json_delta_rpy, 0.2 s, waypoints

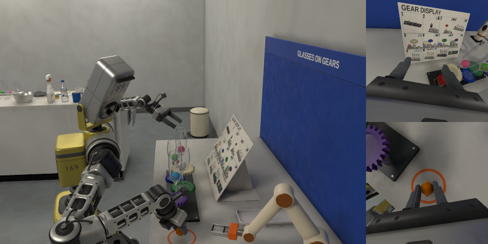R 282 -350 42, 41 28 -87, 58 -82 1, 31. L 443 229 242, 69 -53 -50, -61 -79 0, 79. Base. Camera 5 -1307 769, 28 91 -31, 95 -30 -2

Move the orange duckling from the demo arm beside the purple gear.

{"right": {"position": {"x": 3.1, "y": 1.9, "z": -3.0}, "rotation": {"roll": 0.3, "pitch": 0.3, "yaw": 0.0}, "grip": 0.26}, "base": {"forward": -0.2, "left": -0.1, "turn_left": 0.0}}
